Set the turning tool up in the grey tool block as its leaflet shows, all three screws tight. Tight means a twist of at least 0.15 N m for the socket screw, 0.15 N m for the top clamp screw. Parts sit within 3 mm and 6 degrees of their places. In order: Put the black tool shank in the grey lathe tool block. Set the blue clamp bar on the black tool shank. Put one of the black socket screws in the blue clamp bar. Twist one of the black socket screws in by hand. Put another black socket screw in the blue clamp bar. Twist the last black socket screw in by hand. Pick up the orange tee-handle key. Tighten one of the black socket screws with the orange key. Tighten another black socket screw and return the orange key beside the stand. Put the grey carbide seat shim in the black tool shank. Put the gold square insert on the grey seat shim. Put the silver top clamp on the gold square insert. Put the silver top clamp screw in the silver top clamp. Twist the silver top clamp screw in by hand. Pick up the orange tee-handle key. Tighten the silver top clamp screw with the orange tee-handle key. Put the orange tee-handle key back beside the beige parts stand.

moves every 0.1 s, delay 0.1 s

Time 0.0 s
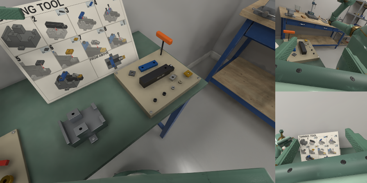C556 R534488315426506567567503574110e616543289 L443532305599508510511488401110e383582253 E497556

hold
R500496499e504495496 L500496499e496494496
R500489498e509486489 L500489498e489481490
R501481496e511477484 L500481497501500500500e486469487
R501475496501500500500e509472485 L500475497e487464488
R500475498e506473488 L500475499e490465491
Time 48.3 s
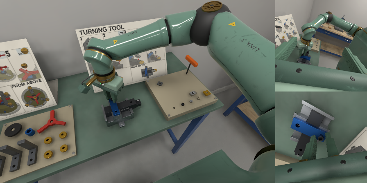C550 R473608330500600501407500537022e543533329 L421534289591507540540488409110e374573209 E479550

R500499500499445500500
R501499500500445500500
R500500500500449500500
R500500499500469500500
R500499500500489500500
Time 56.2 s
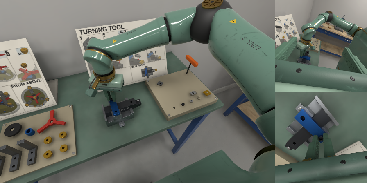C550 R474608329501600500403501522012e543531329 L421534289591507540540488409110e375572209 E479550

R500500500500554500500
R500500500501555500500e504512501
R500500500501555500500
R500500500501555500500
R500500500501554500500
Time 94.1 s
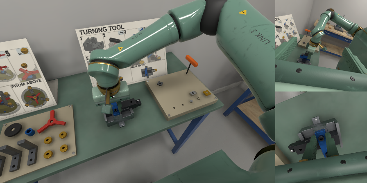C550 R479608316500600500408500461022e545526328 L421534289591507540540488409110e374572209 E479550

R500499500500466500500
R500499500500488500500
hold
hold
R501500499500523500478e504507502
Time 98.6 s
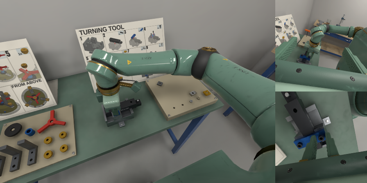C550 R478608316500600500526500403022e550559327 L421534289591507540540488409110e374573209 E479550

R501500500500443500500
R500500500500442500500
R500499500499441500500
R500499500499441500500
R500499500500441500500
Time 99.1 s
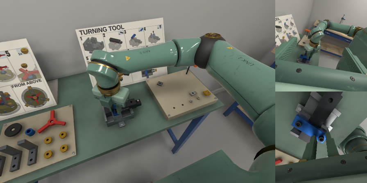C550 R479608316500600500597500477022e550550329 L421534289591507540540488409110e375573209 E479550

R500499499500441500500
R501499499499441500500
R501499500499441500500
R500499500499441501500
R500500500499441501500
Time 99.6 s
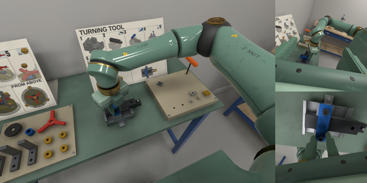C550 R479608316500600500563500577022e549541330 L421534289591507540540488409110e375573209 E479550

R500500500500441500500
R500499499500441500500
R500499499499441500500
R500499500499441500500
R500499500500441501500
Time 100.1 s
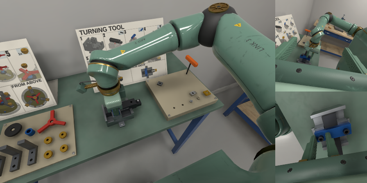C550 R479608316500600500458500591022e547534330 L421534289591507540540488409110e375573209 E479550

R501499500500442501500
R501499500500441500500
R500500499499441500500
R500500499499441500500
R500499500500441500500
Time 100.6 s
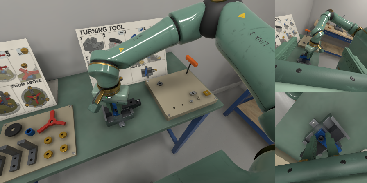C550 R479609316500600500400500503022e546528329 L421534289591507540540488409110e375573209 E479550

R500499500500441500500
R500499500500445500500
R501500500500466500500
R501500499500488500500
hold
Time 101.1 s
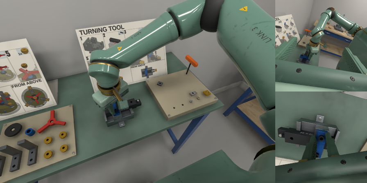C550 R479608316500600500433500425022e544523328 L421534289591507540540488409110e375573209 E479550

hold
R500499500500523500478
R500500500500546500500
R500500500500554500500e502511502
R500500500500554500500
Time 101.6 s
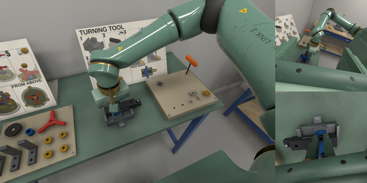C550 R479608316500600500408500461012e545525328 L421534289591507540540488409110e374573209 E479550

R500500500500555500500
R500500500500555500500
R500500500500554500500
R500500500501554500500
R500500500501555500500
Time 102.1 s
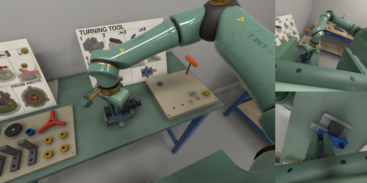C550 R479608316500600500419500559012e547530329 L420534289591507540540488409110e374573209 E479550

R500500500500555500500
R500500500500554500500
R500500500500554500500
R500500500501554500500e504516501
R500500500501554500500
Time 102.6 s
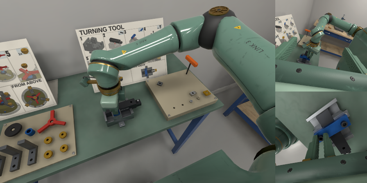C550 R479608316500600500499500600012e548535330 L421534289591507540540488409110e374573209 E479550

R500500500500554500500
R500500501500555500500
R500500501501554500500
R500500501501554500500
R500500501501554500500
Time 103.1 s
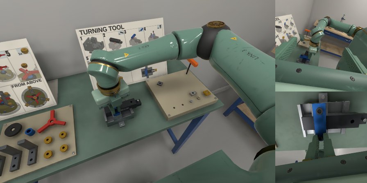C550 R479608316500600500590500544012e550543330 L421534289591507540540488409110e374572209 E479550

R500501501501555500500
R500501501500554500500
R500501501500554500500
R501501501501554500500
R501501501501555500500
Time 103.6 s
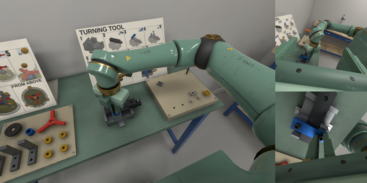C550 R479608316500600500584500445012e551551329 L421534289591507540540488409110e375572209 E479550

R501501501500554500500
R501501501500550500500
R501501501500532499500
hold
R501501500500501500500
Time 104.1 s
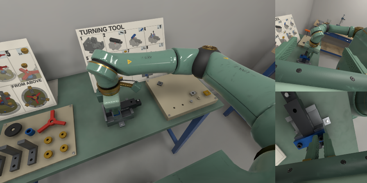C550 R479608316500600500519500402012e551559327 L421534289591507540540488409110e375572209 E479550

hold
hold
R500500500500500500500
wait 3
R500500500500500500500
hold
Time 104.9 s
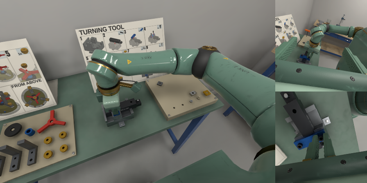C550 R478608316500600500518500402012e551559327 L421534289591507540540488409110e374572209 E479550

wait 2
R500500500500495500510
R501500500500474500500
R501500500500453500500
R501500500500443500500
R500500500500441500500
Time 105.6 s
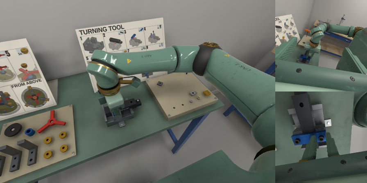C550 R479608316500600500553500415022e551555328 L421534289591507540540488409110e375572209 E479550

R500499500499441500500
R500499499499441500500
R500499499500440500500
R500499499500440501500
R501499500499441500500
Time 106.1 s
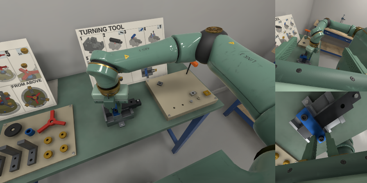C550 R479609316500600500599499511022e550546329 L421534289591507540540488409110e374572209 E479550

R501499500499441500500
R500500500500442500500
R500500500500441501500
R500499500499441500500
R500499500499441500500
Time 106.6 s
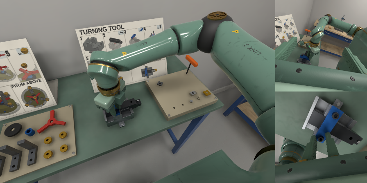C550 R479609316500600500534500594022e549537330 L421534289591507540540488409110e375572209 E479550

R500499499500441500500
R501499499500441500500
R501499500499440500500
R500500500499441500500
R500500500499441500500
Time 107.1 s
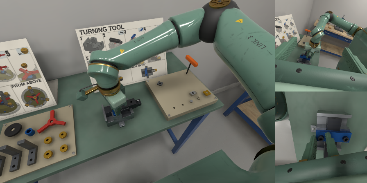C550 R479608316500600500430500571022e547530329 L421534289591507540540488409110e374572209 E479550

R500499500500441501500
R500499499500441501500
R500499499500441500500
R501500500500440499500
R500499500500445500500
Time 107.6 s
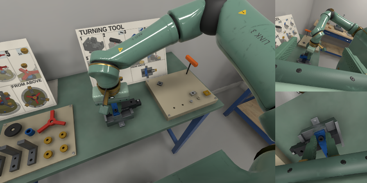C550 R479609316500600500405500468022e545525328 L421534289591507540540488409110e374572209 E479550

R500499499499466500500
hold
hold
R500500500500500500500
hold
hold
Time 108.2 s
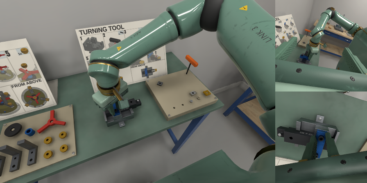C550 R479608316500600500435500424022e544523328 L421534289591507540540488409110e374572209 E479550

R501500500501523500478
R501500500501546500500
R501500500500555500500
R500499500500555500500e505513503
R500499500500555500500
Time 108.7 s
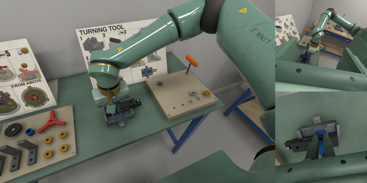C550 R479609316500600500405500469012e545525328 L421534289591507540540488409110e375572209 E479550

R500499500500555500500
R500499500500555500500
R500499500500554500500
R500499500501554500500
R500499500501555500500
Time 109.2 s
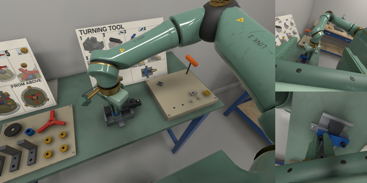C550 R479608316500600500425500566012e547531329 L421534289591507540540488409110e374572209 E479550

R500500500501554500500
R500500500501554500500
R500500500501555500500
R500500500500554500500
R500500501501554500500
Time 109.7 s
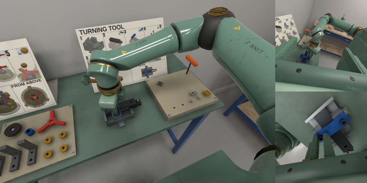C550 R479608316501600500519500598012e548537330 L421534289591507540540488409110e374572209 E479550

R500500501501555500500
R500500501501555500500
R500500501501554500500
R500500501501554500500
R500500501501555500500
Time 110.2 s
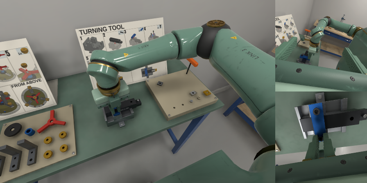C550 R479608316500600500594500535012e550544330 L421534289591507540540488409110e374572209 E479550

R500500501501555500500
R500500501501554500500
R501500501501555500500
R501500501501555500500
R501500501500555500500
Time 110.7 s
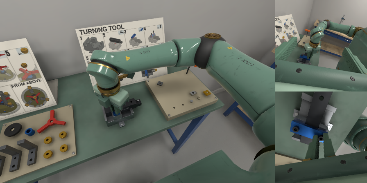C550 R479608316500600500578500437012e551551329 L421534289591507540540488409110e375572209 E479550

R501500501500550500500
R501500501501531500500
R501500501501511500500
hold
hold
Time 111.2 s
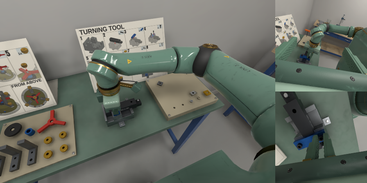C550 R479608316500600500519500402012e551557328 L421534289591507540540488409110e375572209 E479550

R501500500500500500500
hold
hold
hold
R501500500500500500500
hold
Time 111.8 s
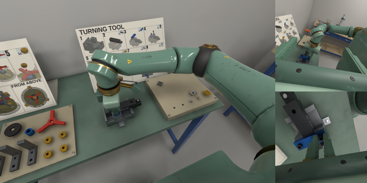C550 R479608316500600500517500402012e551558328 L421534289591507540540488409110e375572209 E479550

hold
hold
R501500500500495500510
R501500500500474499500
R501499500500454499500
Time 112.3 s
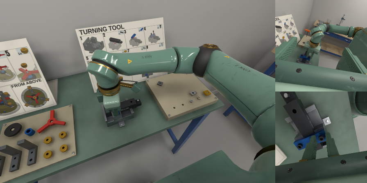C550 R479609316500600500524500403022e551557327 L421534289591507540540488409110e374572209 E479550

R500499500500446500500
R500499499499445500500
R501499499499445500500
R500500500500446501500
R500500500500446501500
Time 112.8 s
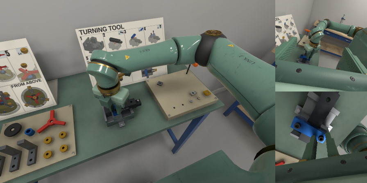C550 R479608316500600500595500469022e550549329 L421534289591507540540488409110e374572209 E479550

R501499499500445500500
R500499499500445500500
R500499500499445500500
R500499500499445500500
R501499500500445500500
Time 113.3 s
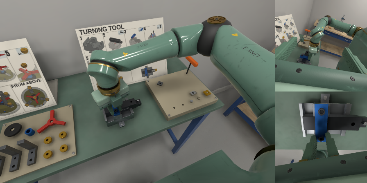C550 R479608316500600500574500567022e549541330 L421534289591507540540488409110e374572209 E479550

R501499500500446500500
R500499500499446500500
R500500500499446500500
R500500499500445501500
R500499499500445501500
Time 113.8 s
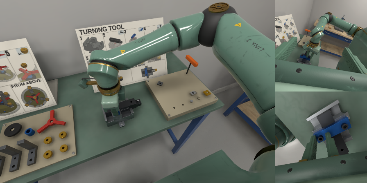C550 R479609316500600500481500598022e547534329 L421534289591507540540488409110e374572209 E479550

R500499500499445500500
R500499500499446500500
R501500500500445500500
R500499500500445500500
R500499499500445500500
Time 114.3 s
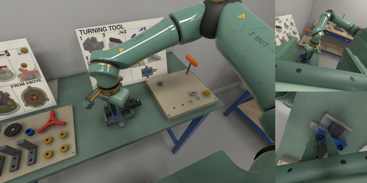C550 R479609316500600500405500533022e546528329 L421534289591507540540488409110e374572209 E479550

R500499499500446500500
R501500500499445500500
R501500500499445500500
R500500500500449500500
R500499499500468500500
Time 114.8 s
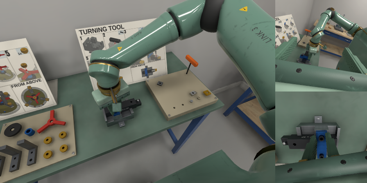C550 R479609316500600500423500436022e544524328 L421534289591507540540488409110e374572209 E479550

R500499499500489500500
hold
hold
R500500500500523500478
R500500500500546500500
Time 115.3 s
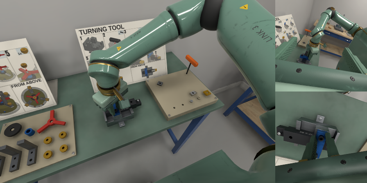C550 R479608316500600500434500425022e544522327 L421534289591507540540488409110e374572209 E479550

R501499500500555500500
R500499500500555500500
R500499500501555500500
R500499500501555500500
R500499500500554500500
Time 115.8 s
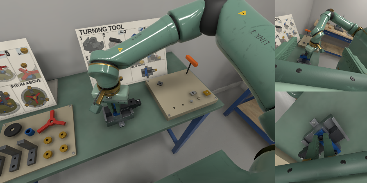C550 R479608316500600501402500518012e545526328 L421534289591507540540488409110e374572209 E479550

R500499500500555500500e504512502
R500499500500555500500
R500499500500555500500
R500499500501554500500
R500499500501555500500
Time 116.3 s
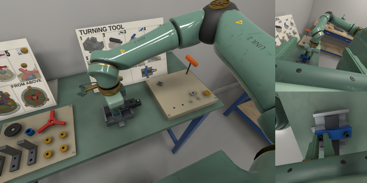C550 R479609316500600500465500594012e547532329 L421534289591507540540488409110e374572209 E479550

R500499500501555500500
R500499500501555500500
R500499500500555500500
R500499501501555500500
R500499501501555500500
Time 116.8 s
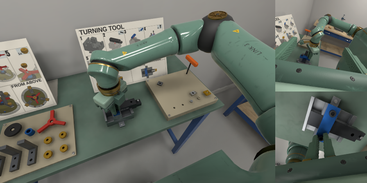C550 R479609316500600500563500578012e549538330 L421534289591507540540488409110e374572209 E479550

R500499501501555500500
R500499501501555500500
R500499501501555500500
R500499501501555500500
R501499501501554500500
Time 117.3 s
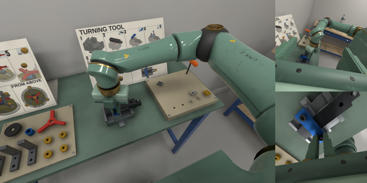C550 R479609316500600500599500485012e550545330 L421534289591507540540488409110e374572209 E479550

R501499501501554500500
R501499501501555500500
R501499501501555500500
R501499501500551500500e501518496
R501499501500532500500
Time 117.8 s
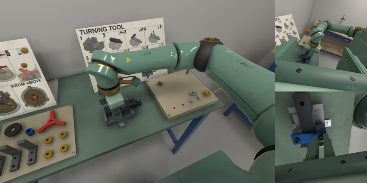C550 R479609316500600500538500407012e551553328 L421534289591507540540488409110e375572209 E479550

hold
hold
hold
R501500500500500500500
hold
hold
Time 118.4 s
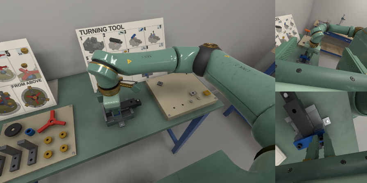C550 R479609316500600500519500402012e551557328 L421534289591507540540488409110e375572209 E479550

hold
R500500500500500500500
hold
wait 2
R501499500500477500510
R501499500500455500500
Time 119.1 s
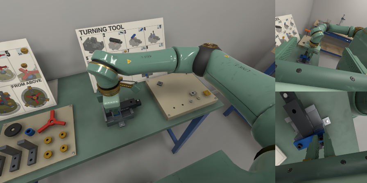C550 R479609316500600500519500402012e551557328 L421534289591507540540488409110e374572209 E479550

R501499500500448500500
R500499500500448500500
R500499499500449500500
R500500499500453500500
R501500500500471500500
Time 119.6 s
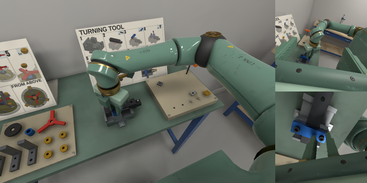C550 R479609316500600500589500455022e550549329 L421534289591507540540488409110e374572209 E479550

R501499500500490500500
hold
hold
R500500500500519500478
R500500500500537500500
